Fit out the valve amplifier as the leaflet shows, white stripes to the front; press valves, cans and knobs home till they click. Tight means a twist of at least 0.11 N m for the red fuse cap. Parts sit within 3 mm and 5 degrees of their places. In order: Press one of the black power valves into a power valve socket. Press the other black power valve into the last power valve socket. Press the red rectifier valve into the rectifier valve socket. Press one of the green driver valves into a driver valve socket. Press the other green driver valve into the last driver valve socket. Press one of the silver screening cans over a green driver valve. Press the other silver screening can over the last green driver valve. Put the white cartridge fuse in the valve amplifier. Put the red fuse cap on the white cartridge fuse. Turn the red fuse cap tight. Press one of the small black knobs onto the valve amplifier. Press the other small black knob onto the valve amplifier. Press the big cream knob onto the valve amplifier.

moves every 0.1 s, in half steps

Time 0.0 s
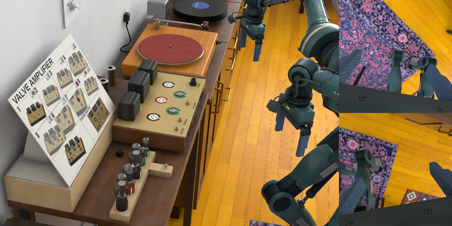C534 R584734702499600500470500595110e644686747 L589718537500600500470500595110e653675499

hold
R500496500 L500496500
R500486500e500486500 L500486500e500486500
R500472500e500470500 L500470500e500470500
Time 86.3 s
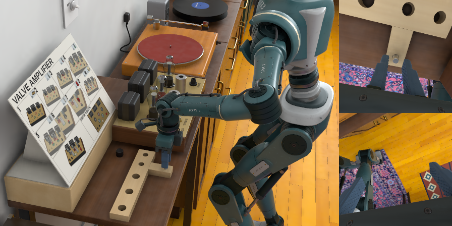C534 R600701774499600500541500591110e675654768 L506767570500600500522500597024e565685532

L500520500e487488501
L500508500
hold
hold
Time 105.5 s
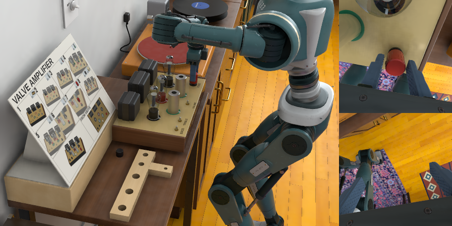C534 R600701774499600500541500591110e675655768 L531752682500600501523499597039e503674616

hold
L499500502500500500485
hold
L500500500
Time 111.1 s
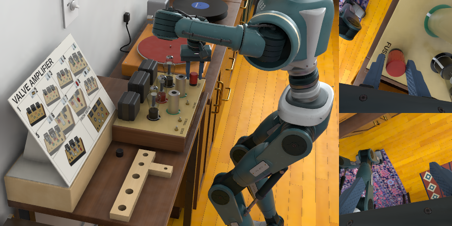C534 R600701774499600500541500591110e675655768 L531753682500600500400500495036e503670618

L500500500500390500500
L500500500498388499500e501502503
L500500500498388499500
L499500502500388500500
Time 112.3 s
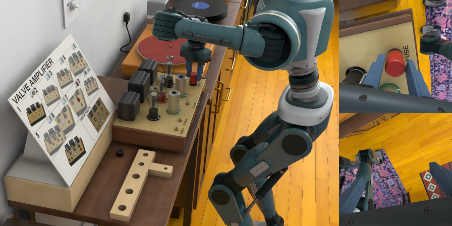C534 R600701774499600500541500591110e675654768 L531753682500600500584500446036e503671618

L500500500498388499500e500502500
L500500500500388500500
L500500500500390500500
L500500500498390499500e500502500
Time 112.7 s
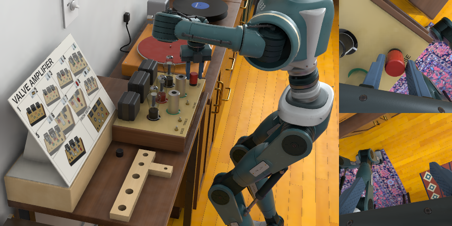C534 R601701774499600500541500591110e675655768 L531753682500600500597500524036e503673617

L500500500498388499500
L500500500500388500500
L500500500500388500500e500502500
L500500500500388500500
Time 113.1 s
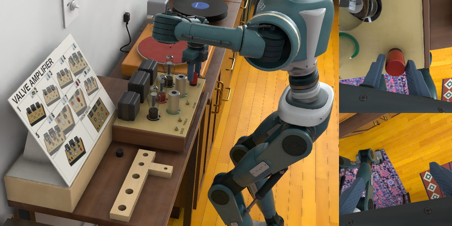C534 R600701774499600500541500591110e675655768 L531753682500600500550500587036e503673617

L500500500500388500500
L500502500500388500500e500504500
L500500500500390500500
L500500500500390500500
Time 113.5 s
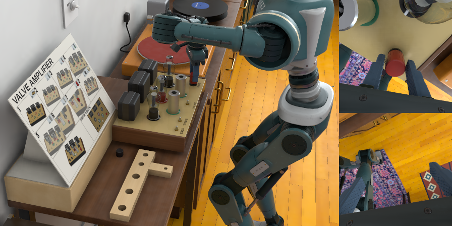C534 R600701774499600500541500591110e675654768 L531753682500600500472500596036e503674617

L500500500501396498500e499502494
L500500500501432498500
hold
hold
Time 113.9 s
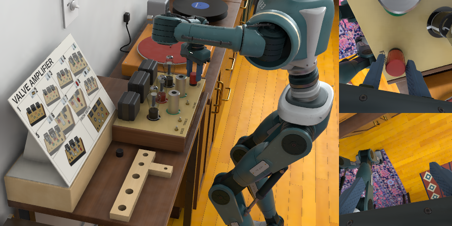C534 R600701774499600500541500591110e675654768 L531753682501600501429500570036e503674616

L500500500500500500488
hold
hold
hold
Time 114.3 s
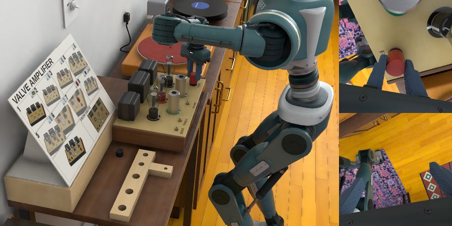C534 R600701774499600500541500591110e675654768 L531753682501600501429500570029e503674616

L500500500500508500500
L500500500500546500493
L500500500499586502504
L500500500499606502500e501494506
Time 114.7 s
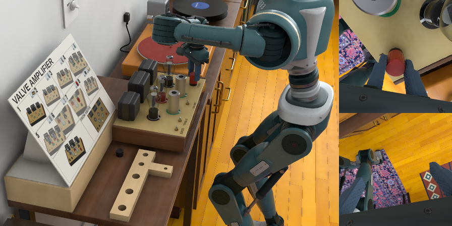C534 R600701774499600500541500591110e675654768 L531753682501600500454500589029e503674617

L500500500500612500500
L500500500502612501500
L500500500502612501500e500494500
L500500500500612500500
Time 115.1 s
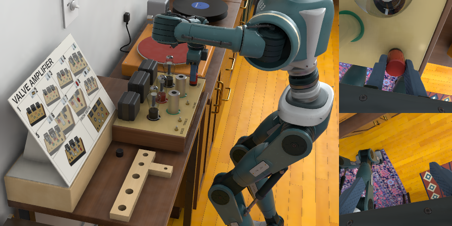C534 R600701774499600500541500591110e675655768 L531753682500600500533500594029e503673617

L500500500500610500500
L500500500503610499500e502494504
L499500502503612499500
L499500502500612500500
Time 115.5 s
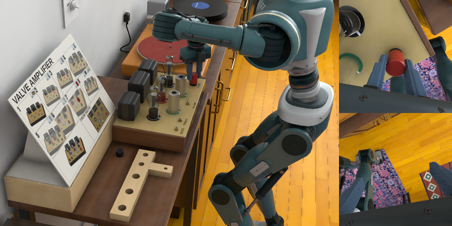C534 R600701774499600500541500591110e675655768 L531753682500600500591500542029e503672617

L500500500500612500500
L500500500502612501500e499496497
L502500501502612501500
L502500501500610500500
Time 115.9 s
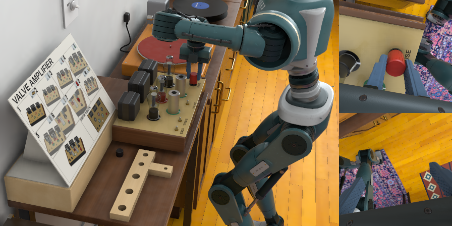C534 R600701774499600500541500591110e675654768 L531753682500600500593500463029e503672618

L502500501500612500500e501494503
L502500501502612501500
L502500501502612501500
L502500501502612501500
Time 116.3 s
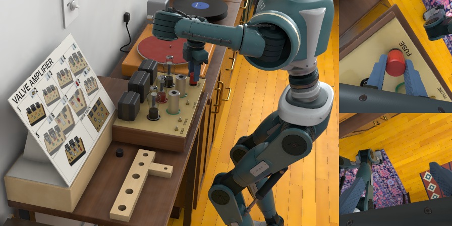C534 R600701774499600500541500591110e675655768 L531753682500600500538500407029e503671618

L502500501502612501500e500494500
L502500501503612499500
L502500501503612499500
L502500501503612499500e502496501
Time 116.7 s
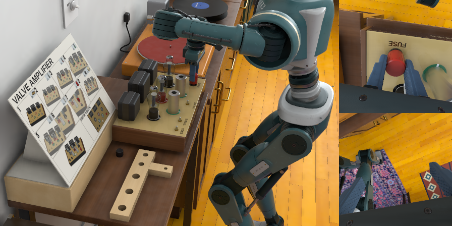C534 R600701774499600500541500591110e675654768 L531753682500600500468500405029e503671618

L502500501503610499500
L502500501503612499500
L502500501503612499500
L500500500501610498500e499496497
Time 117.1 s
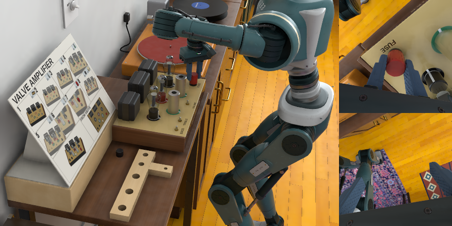C534 R600701774499600500541500591110e675655768 L531753682500600500406500467029e503671618

L500500500500604500500
L500500500500566500500
L500500500501526498500
hold
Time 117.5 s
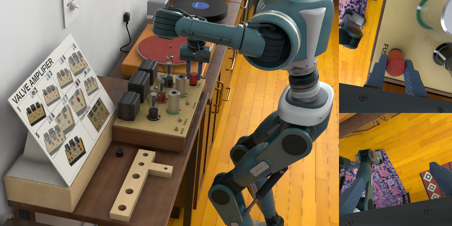C534 R600701774499600500541500591110e675654768 L531753682500600501401500515029e503670618

hold
L500500500500500500510
L500500500500500500507
hold
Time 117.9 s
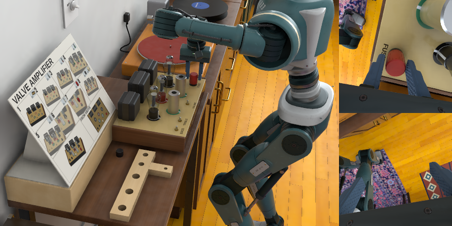C534 R600701774499600500541500591110e675654768 L531753682500600501401500516036e503670618

hold
L500500500500492500500
L500500500500454500500
L500500500498414499500e501500503
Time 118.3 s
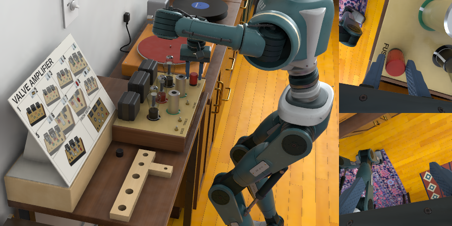C534 R600701774499600500541500591110e675654768 L531753683500600501400500503036e503670618

L500500500499394497500
L500500500500390500500
L501500498500390500500e499500497
L500500500500388500500
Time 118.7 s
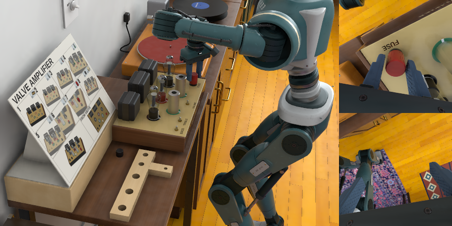C534 R600701774499600500541500591110e675654768 L531753682500600501421501439036e503671618

L500500500500388500500
L500500500498388499500e501502503
L500500500499390497500
L499500502501388498500
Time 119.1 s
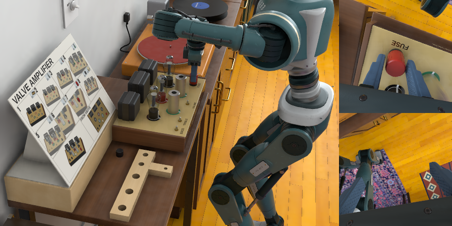C534 R600701774499600500541500591110e675655768 L531753682500600501489501401036e503671618

L500500500500388500500e500500500
L500500500500388500500
L500500500498390499500
L500500500499390497500e500502500
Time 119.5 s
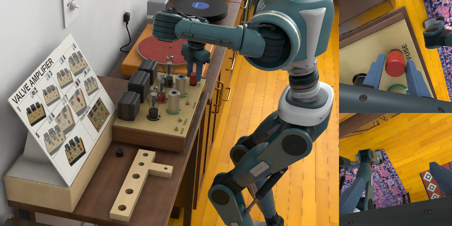C534 R601701774499600500541500591110e675655768 L531753682500600501572501430036e503672617

L500500500500388500500
L500500500500388500500
L500500500498388499500e501504503
L498500499499390497500
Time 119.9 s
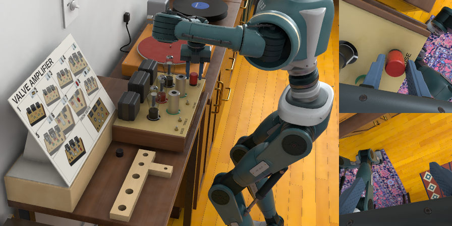C534 R600701774499600500541500591110e675655768 L531753682500600501600500504036e503673617

L500500500500390500500
L500500500500388500500e500502500
L502500501499388497500
L500500500501388498500
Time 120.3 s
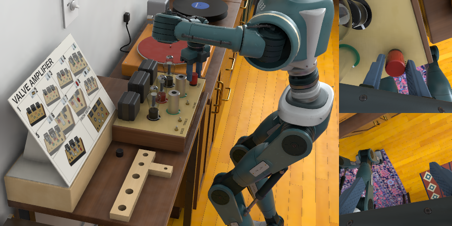C534 R601701774499600500541500591110e675655768 L531753683500600501567500575036e503673617

L501500498500388500500e500504500
L500500500500390500500
L500500500498390499500
L500500500499388497500e499504497
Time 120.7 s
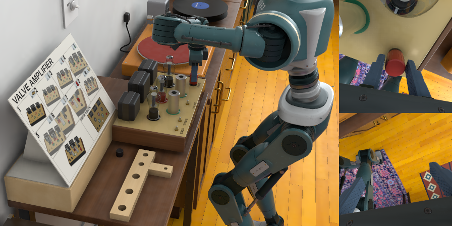C534 R600701774499600500541500591110e675655768 L531753682500600500503500600036e503675617

L500500500501388498500
L500500500500396500500
L500500500500434500500
L500500500500474500500
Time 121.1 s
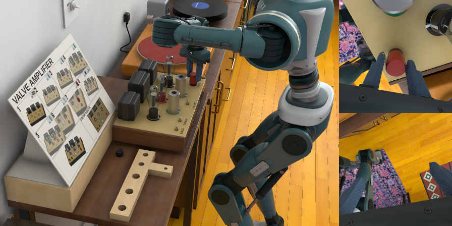C534 R600701774499600500541500591110e675655768 L531753682500600500431500572036e503676616

L500500500
L500500500500500500488
hold
hold
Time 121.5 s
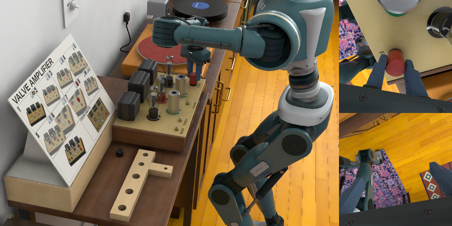C534 R600701774499600500541500591110e675655768 L531753682500600501429500571030e503676616

hold
L500500500500508500500
L500500500500546500493e501490503
L500500500500586500504
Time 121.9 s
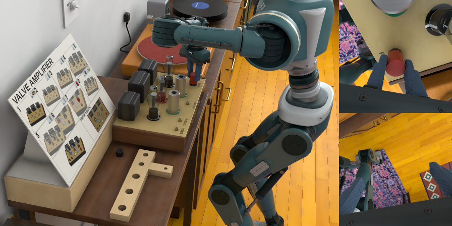C534 R600701774499600500541500591110e675655768 L531753682500600500439500579029e503675616

L500500500502608501500
L500500500502610501500
L500500500502612501500e500492500
L500500500502612501500
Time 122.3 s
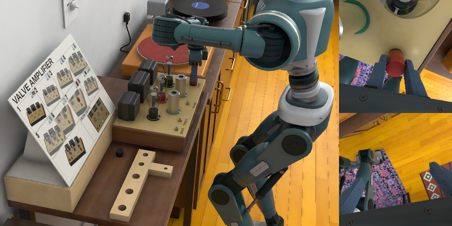C534 R600701774499600500541500591110e675654768 L531753682500600500503500600029e503674617

L500500500502612501500
L500500500502612501500e502494504
L500500500502612501500
L500500500502612501500
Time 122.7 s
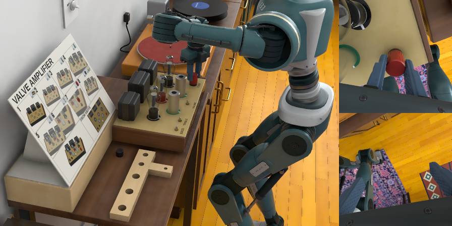C534 R601702774499600500541500591110e675655768 L531753682500600500575500566029e503673617

L500500500502610501500e500494500
L500500500502610501500
L500500500502612501500
L500500500502612501500e502496504
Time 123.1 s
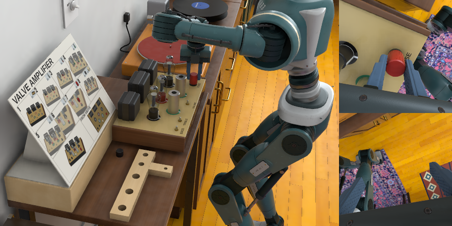C534 R600701774499600500541500591110e675655768 L531753682500600501598500482029e503673617

L500500500501612503500
L500500500501612503500
L500500500501612503500
L500500500502612501500e500494500
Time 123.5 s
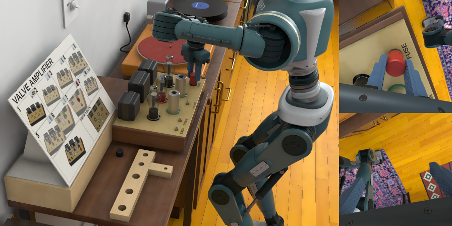C534 R600701774499600500541500591110e675655768 L531753682501600500555500416029e503672617

L500500500502612501500
L500500500502612501500
L500500500503612502500e502494504
L502500501503612502500
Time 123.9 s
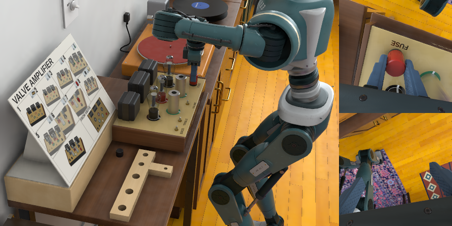C534 R600701774499600500541500591110e675655768 L531753682501600500487500401029e503671618

L502500501502612501500
L502500501503610499500
L500500500503610499500e501498498
L500500500500612500500
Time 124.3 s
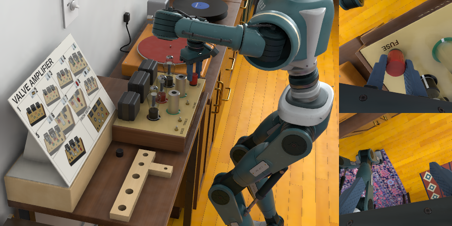C534 R600701774499600500541500591110e675655768 L531754682500600501414500449029e503670618

L500500500500612500500
L500500500500604500500
L500500500500566500500e501496503
L500500500500526500500
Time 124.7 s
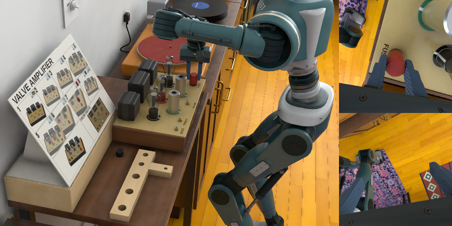C534 R600701774499600500541500591110e675655768 L531754682500600500401500512029e503670618

hold
hold
L500500500500500500510
L500500500500500500507
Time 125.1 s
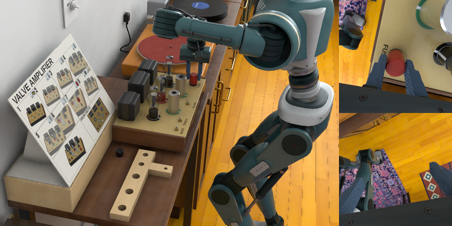C534 R600701774499600500541500591110e675655768 L531754682500600500401500517035e503670618

hold
hold
L500500500500492500500
L500500500500458500500
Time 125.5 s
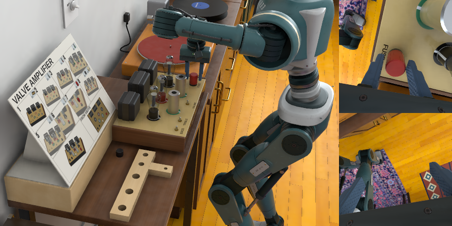C534 R600701774499600500541500591110e675655768 L531754682500600500401500515039e503670618

L500500500500422500500
L500500500500402500500e500500500
L500500500500398500500
L500500500500398500500
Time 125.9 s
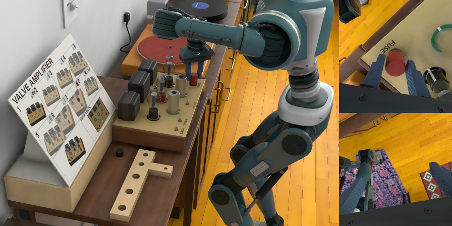C534 R600701774499600500541500591110e675654768 L531753682500600501412500453036e503670618

L500500500500396500500e500500500
L500500500500396500500
L500500500500398500500
L500500500498398499500e501502503
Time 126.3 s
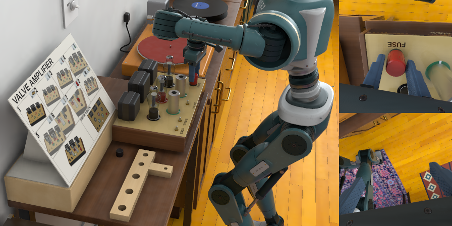C534 R601701774499600500541500591110e675654768 L531754682500600501467501405036e503671618

L500500500498398499500
L500500500500398500500
L500500500500396500500e500502500
L500500500500396500500
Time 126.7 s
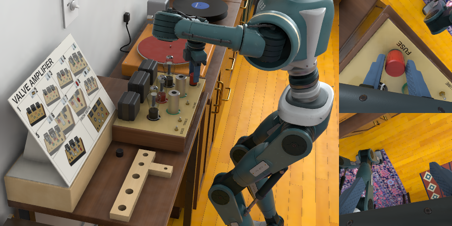C534 R601701774499600500541500591110e675655768 L531754682500600500531500405036e503672618

L500500500500398500500
L500500500500398500500e500502500
L500500500498398499500
L500500500498398499500
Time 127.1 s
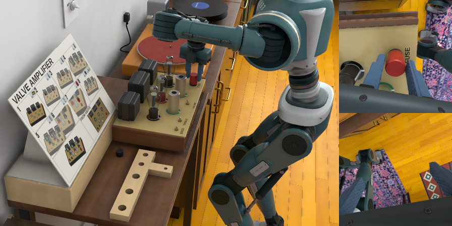C534 R600701774499600500541500591110e675655768 L531754682500600500592500460036e503672618

L500500500500404500500e500502500
L500500500500438500500
L500500500500476500500
hold
